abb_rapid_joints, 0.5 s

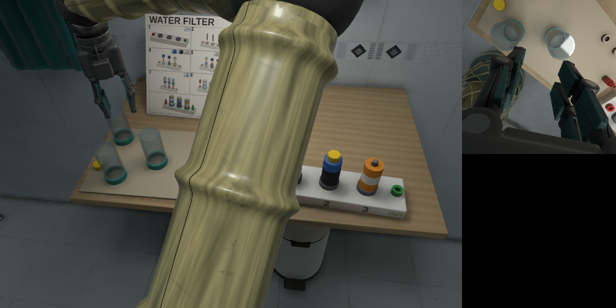R joints 131 7 63 94 -49 -72 33, 655 173 241, 1 -1 -100, 61 -79 1, 44. Torso joints 583. Base. Camera 159 -322 722, 63 29 -72, 36 -93 -6
MoveAbsJ [131.2,6.9,63.3,94.4,-48.8,-71.8,33.0], vmax, fine, tool0;
g_MoveTo 43.9;
Set_torso [583.4];
Set_base [0.0,0.0,0.0];

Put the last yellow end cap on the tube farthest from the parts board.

MoveAbsJ [127.5,-3.5,66.3,87.2,-49.1,-71.1,29.4], vmax, fine, tool0;
Set_base [0.1,0.0,0.0];
